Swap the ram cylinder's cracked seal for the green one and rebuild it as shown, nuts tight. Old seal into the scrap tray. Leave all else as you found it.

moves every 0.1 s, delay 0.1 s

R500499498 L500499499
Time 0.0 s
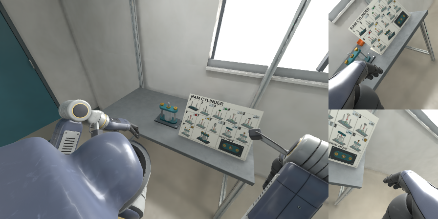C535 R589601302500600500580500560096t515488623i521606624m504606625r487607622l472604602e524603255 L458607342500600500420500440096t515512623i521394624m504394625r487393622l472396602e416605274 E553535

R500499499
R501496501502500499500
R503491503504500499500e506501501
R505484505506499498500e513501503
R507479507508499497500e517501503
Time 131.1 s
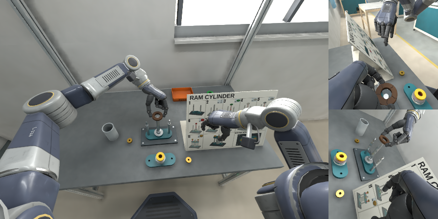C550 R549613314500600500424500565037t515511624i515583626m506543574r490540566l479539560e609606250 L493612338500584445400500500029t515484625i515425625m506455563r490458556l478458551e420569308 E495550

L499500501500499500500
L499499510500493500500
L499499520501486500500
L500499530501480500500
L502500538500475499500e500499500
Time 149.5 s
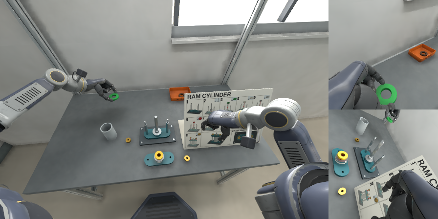C550 R550613315500600500424500565037t515511624i515583626m506543574r490540566l479539560e610607251 L435612370554584492485500401028t516483625i515425626m506456568r490458560l478460555e381564274 E495550

hold
hold
hold
hold
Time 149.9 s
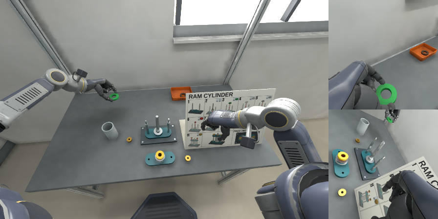C550 R549613314500600500424500565037t515511624i515583626m506543574r490540566l479539560e609606250 L434612369554584491485500401028t516483625i515425626m506456568r490458560l478460555e380564272 E495550

hold
hold
hold
hold
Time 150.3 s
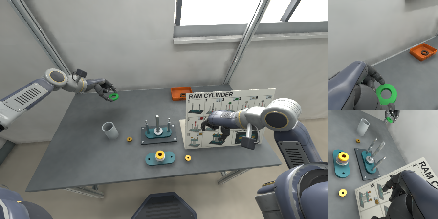C550 R549613314500600500424500565037t515511624i515583626m506543574r490540566l479539560e610607250 L435612369554584492485500401028t516483625i515425626m506456568r490458560l478460555e380564273 E495550

L511499494500508500500
L523498488501516500500
L535499484501524500500
L544499480500531500500e516507524
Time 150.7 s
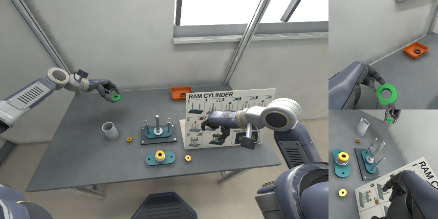C550 R549613314500600500424500565037t515511624i515583626m506543574r490540566l479539560e610607250 L441612366552584484469501405028t516483625i515425626m506456568r490458560l478460555e383567277 E495550

L549498478500534500500e521505530
L550498477501535499500e525504532
L550498476500535499500
L550497476500534500500
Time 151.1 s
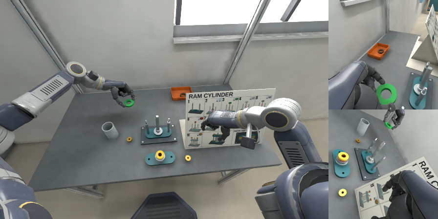C550 R549613314500600500424500565037t515511624i515583626m506543574r490540566l479539560e610606250 L459612357540584463430501428028t516483625i515425626m506456568r490458560l478460555e390568287 E495550

L551496476501533500500e539499535
L551495476500532499500e543496533
L548495477500530499500e546497530
L542499480500526499500e545497525
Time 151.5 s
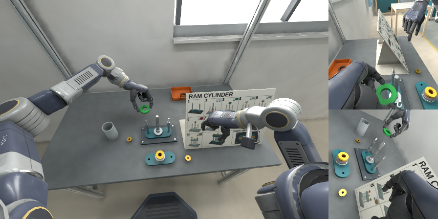C550 R549613314500600500424500565037t515511624i515583626m506543574r490540566l479539560e609606250 L481610346517584449404502472028t516483625i515425626m506456568r490458560l478460555e406568301 E495550

L526509486500517500500e532502515
L511520493500508500500
L502530497
L499536499
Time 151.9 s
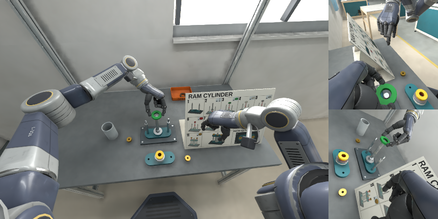C550 R549613314500600500424500565037t515511624i515583626m506543574r490540566l479539560e609606250 L492614340502584446400502499028t516483625i515425626m506456568r490458560l478460555e420569308 E495550

L499539499t499495500i501507499
L500540499e509517499
L500534499e509513499
L499525499e507509499
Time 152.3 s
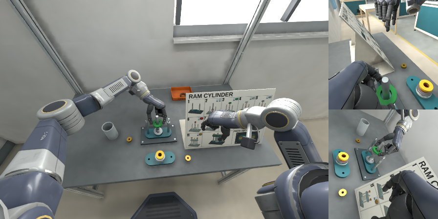C550 R549613314500600500424500565037t515511624i515583626m506543574r490540566l479539560e609606250 L493631340503584446400503500029t515484625i515425626m506456568r490458560l478460555e423578307 E495550

L499513499e506507500
Le502502499
hold
Lt501493499i500505499
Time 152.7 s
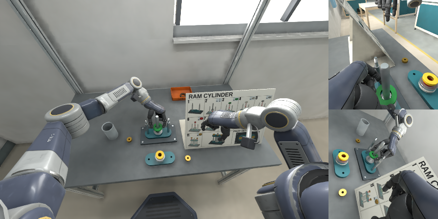C550 R549613314500600500424500565037t515511624i515583626m506543574r490540566l479539560e609607250 L493638340503584446400503499029t515484625i515425626m506456568r490458560l478460555e425581307 E495550

hold
hold
hold
hold
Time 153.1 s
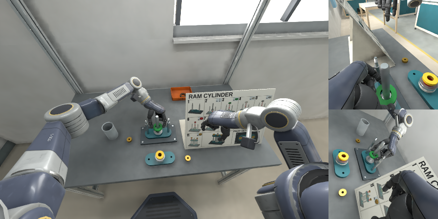C550 R549613314500600500424500565037t515511624i515583626m506543574r490540566l479539560e609607250 L493638340503584446400503499028t516484625i515425625m506456568r490458560l478460555e425581307 E495550

L499500498
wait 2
L499499499
L500503499500500501500
L500509498500500502500
L500511498500500502500
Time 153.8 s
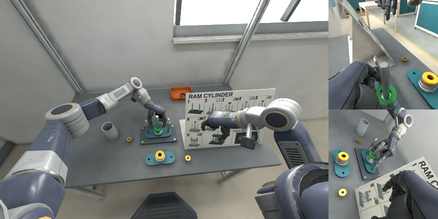C550 R549613314500600500424500565037t515511624i515583626m506543574r490540566l479539560e609607250 L493640340502584446400502499028t516484625i515425625m506456568r490458560l478460555e425581307 E495550

L499506499
L499502499
L500500498
L501500498
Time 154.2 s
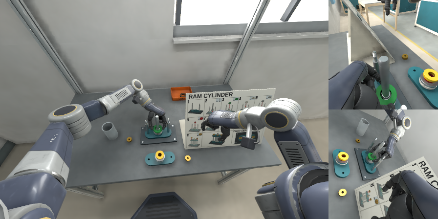C550 R549613314500600500424500565037t515511624i515583626m506543574r490540566l479539560e609607250 L492642340501584446400500499028t516484625i515425625m506456568r490458560l478460555e427582307 E495550

L500500499
hold
L499500500
L498501499
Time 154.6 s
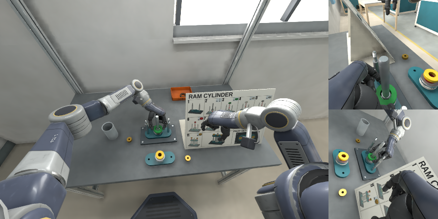C550 R549613314500600500424500565037t515511624i515583626m506543574r490540566l479539560e609607250 L493643340501584446400500499028t516484625i515425625m506456568r490458560l478460555e427582307 E495550

hold
L499500498
L500500498
L500502499
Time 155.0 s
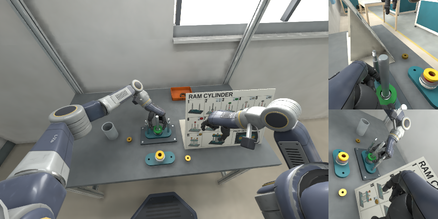C550 R549613314500600500424500565037t515511624i515583626m506543574r490540566l479539560e609607250 L493643340501584446400500499028t516484625i515425625m506456568r490458560l478460555e427583307 E495550

L500506499
L500508499
L499508499
L499505499
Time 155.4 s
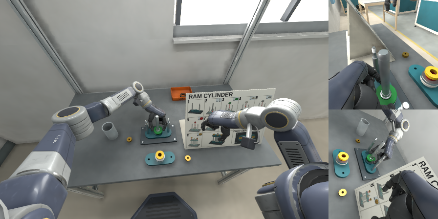C550 R549613314500600500424500565037t515511624i515583626m506543574r490540566l479539560e609607250 L493646340501584446400500499028t516484625i515425625m506456568r490458560l478460555e428584307 E495550

hold
hold
L499500498t500495499i501505499
Lt500498500i500502500
L499499499t500501500i500499500
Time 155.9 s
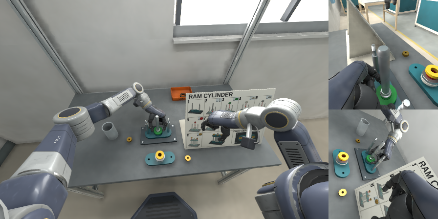C550 R549613314500600500424500565037t515511624i515583626m506543574r490540566l479539560e609607250 L493647340501584446400500499029t516484625i515425625m506456568r490458560l478460555e429585307 E495550

Lt500502500i500498500
Lt500503500i500497500
Lt500504500i500496500
Lt500504500i500495500m500500503r500500502l500500502
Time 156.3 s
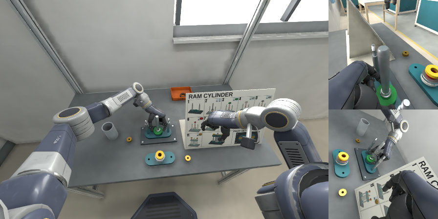C550 R549613314500600500424500565037t515511624i515583626m506543574r490540566l479539560e609607250 L493647340501584446400500499032t516486625i515422625m506456568r490458560l478460555e429585307 E495550

Lt499502500m500500505r500500503
Lm500500505r500500503
Ll500500502
Lm500500502r500500502
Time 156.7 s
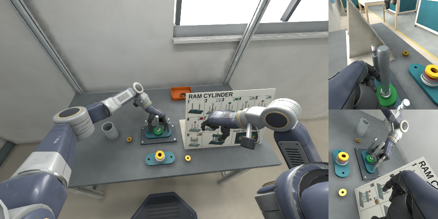C550 R549613314500600500424500565037t515511624i515583626m506543574r490540566l479539560e609607250 L493647340501584446400500499037t515489625i515418625m506456572r490458562l478460556e429585307 E495550

Li500499500
Lr500500502l500500501
Lr500501501
L500497499i500498500r500501501
L500489499i501498500l501501501
L500477498r500501501
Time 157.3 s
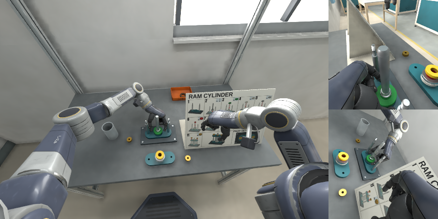C550 R549613314500600500424500565037t515511624i515583626m506543574r490540566l479539560e609607250 L493647340501584446400500499037t515489625i515418625m506456574r490459565l478460559e429585307 E495550

L500464498e489482503
L500453499i500498500e489474505
L500444499
L500442497500499500500
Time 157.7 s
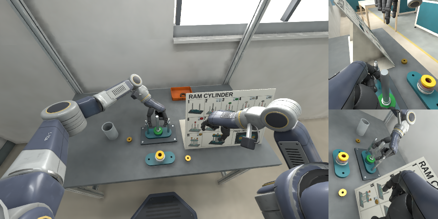C550 R549613314500600500424500565037t515511624i515583626m506543574r490540566l479539560e609607250 L493632340501584446400500499038t515489625i516418625m506456574r490460566l479461559e424577308 E495550

L499454486500491500500i499500500
L499469472499483500500i499501500e455490480
L498485462499477500500i500501500e447493470
L499496458500474500500
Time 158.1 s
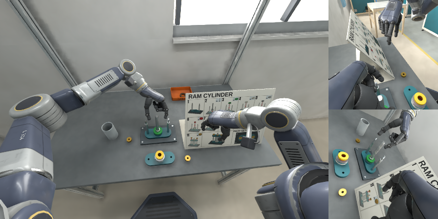C550 R549613314500600500424500565037t515511624i515583626m506543574r490540566l479539560e609607250 L493612334507584447401500486038t515489625i515416625m506456574r490460566l479461559e410569303 E495550

L501506454500473499500
L502514452500472499500e459494459
L502526458499477499500e473494469
L502539469499485499500e485503481
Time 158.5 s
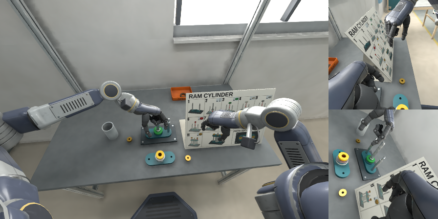C550 R549613314500600500424500565037t515511624i515583626m506543574r490540566l479539560e609607250 L494616313530584456417500444038t515489625i515417625m506456574r490460566l479461559e388566284 E495550

L502546481500492499500
L502548490
L501541494e504524498
L500529495e504515500
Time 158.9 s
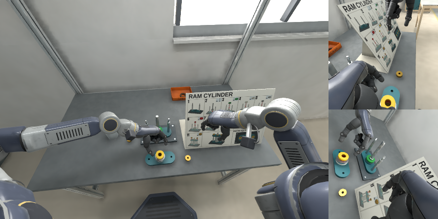C550 R549613314500600500424500565037t515511624i515583626m506543574r490540566l479539560e609607250 L495634306535584458424500435038t515489625i515417625m506456574r490460566l479461559e387573281 E495550

L499516497
L500506498
hold
hold
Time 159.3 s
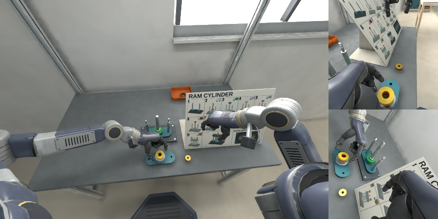C550 R549613314500600500424500565037t515511624i515583626m506543574r490540566l479539560e609606250 L495642305535584458423500436038t515489625i515417625m506456574r490460566l479461559e388578281 E495550

L499507500
L499515500
L499519500
L500520500500499500500
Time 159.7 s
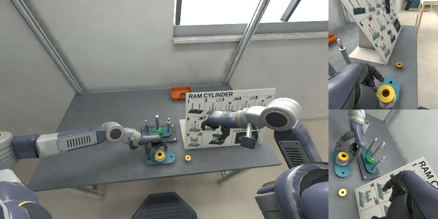C550 R549613314500600500424500565037t515511624i515583626m506543574r490540566l479539560e609606250 L495646305535584458423500436038t515489625i515417625m506456574r490460566l479461559e389582280 E495550

L500516499
L500511499
L500506499
L500502499
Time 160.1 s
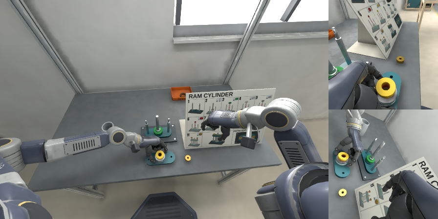C550 R549613314500600500424500565037t515511624i515583626m506543574r490540566l479539560e609606250 L495653306536584459424500435038t515489625i515417625m506456574r490460566l479461559e390586279 E495550

hold
Lt500497500i500504500
Lt500489500i500512500
Li500512500
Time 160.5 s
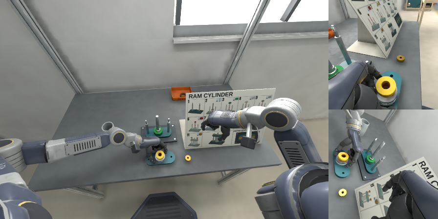C550 R549613314500600500424500565037t515511624i515583626m506543574r490540566l479539560e609606250 L495653306536584459424500435035t515488625i515420625m506456574r490460566l479461559e390586279 E495550

Lt500490500i500512500
Lt500498499i500504499
Lt501493498i501508498m500500497r500500498l500500498
Lt502488497i502512497r500500497
Lt501487498m500500497r500500497l501500497
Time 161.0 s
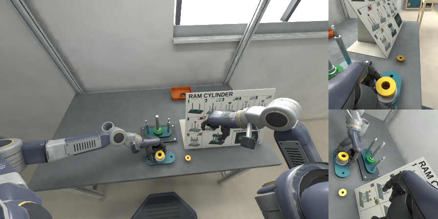C550 R549613314500600500424500565037t515511624i515583626m506543574r490540566l479539560e609606250 L495653306535584459424500435028t515484624i515426625m506456572r490460565l479461558e390586279 E495550

L500498499t501486498i501513498m500500497r500500497
Lm500500497r500500497l501499498
L500496500m500500497r500500497l500500498
L499491499e499490504
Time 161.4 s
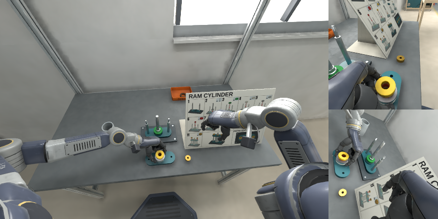C550 R549613314500600500424500565037t515511624i515583626m506543574r490540566l479539560e609606250 L495653305536584459424500435028t515484624i515426625m506456569r491460562l479460556e390586279 E495550

L499485499m500500497r500500497l500500498e498486505
L500483499e498489503
L500485499m500500497l500499498
L500491499m500499497r499499498l500499498
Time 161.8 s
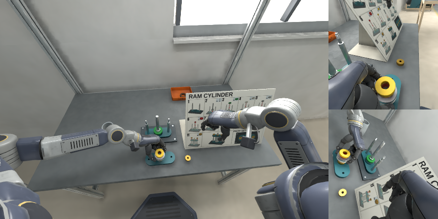C550 R549613314500600500424500565037t515511624i515583626m506543574r490540566l479539560e609607250 L495647305535584459424500435028t515484624i515426625m506456565r491460558l479460553e389581281 E495550

hold
hold
Lr500498499l500499499
L499498500
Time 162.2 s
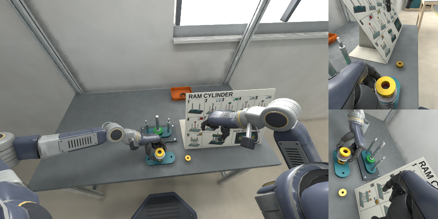C550 R549613314500600500424500565037t515511624i515583626m506543574r490540566l479539560e609607250 L495646305535584459424500435028t515484624i515426625m506455563r490460557l478459551e388580281 E495550

L499489500
L499479501
L500469502
L500461502e497474505
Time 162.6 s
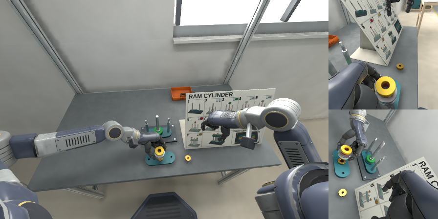C550 R549613314500600500424500565037t515511624i515583626m506543574r490540566l479539560e609607250 L495640306536584459424500435028t515484624i515426625m506455563r490458556l478458551e387576281 E495550

L500457503500501500500
L500455506500502500500
L499458513500506500500
L499463522500512500500e511496515
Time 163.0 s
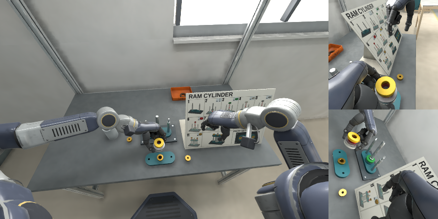C550 R549613314500600500424500565037t515511624i515583626m506543574r490540566l479539560e609607250 L495623308535584458423500436028t515484624i515426625m506455563r490458556l478458551e386567282 E495550

L499473531499518500500e522504526
L499484538499523500500e531508533
L499492540500526500500e540507537
L499497538500526500500e546502537
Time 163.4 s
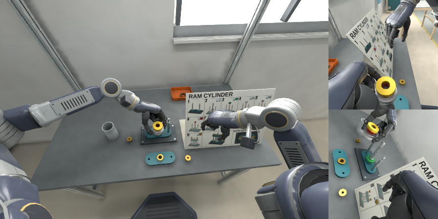C550 R549613314500600500424500565037t515511624i515583626m506543574r490540566l479539560e609607250 L494611323520584450407500462028t515484624i515426625m506455563r490458556l478458551e400568296 E495550

L498500535500524500500e549500533
L498500531500521500500e549498527
L499504520500514500500e537497518
L499508510501507501500e522501509
